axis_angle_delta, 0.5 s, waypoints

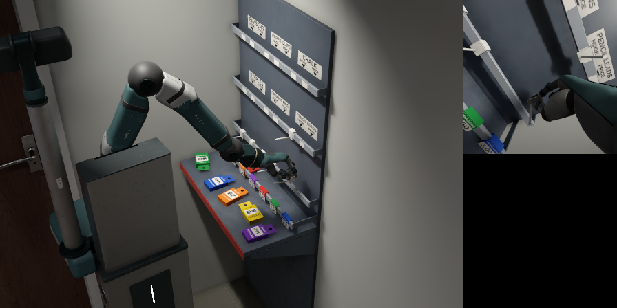R -124 -520 173, -36 -30 -88, 1 -95 32, 0, tips 21 57 116, 21 81 126, 6 43 74. Base. Camera -1301 351 1287, 72 -40 -57, -51 -86 -3

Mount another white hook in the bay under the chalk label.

position: 1.5 5.4 10.6; rotation: -0.94 -0.04 -0.35 4.6; thumb: 0.1 0.8 -0.5; index: -0.1 -0.8 0.0; middle: 0.0 0.0 0.0
